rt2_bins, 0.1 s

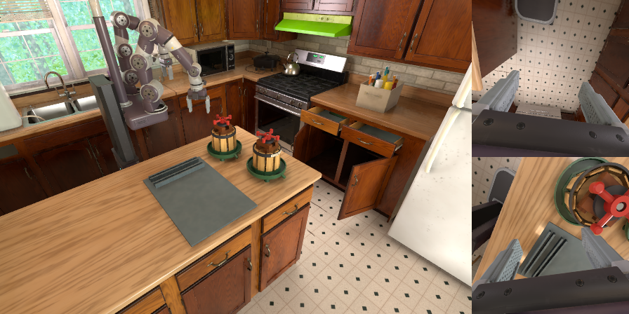R 253 -345 1206, 0 1 -100, 68 -73 0, 94. L 319 187 1272, 0 -1 -100, 1 100 -1, 94. Base. Camera -373 -1528 1777, 49 66 -57, 79 -61 -3

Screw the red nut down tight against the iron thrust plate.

1 128 128 128 128 128 128 0 128 128 128 128 128 128 0 128 128 128
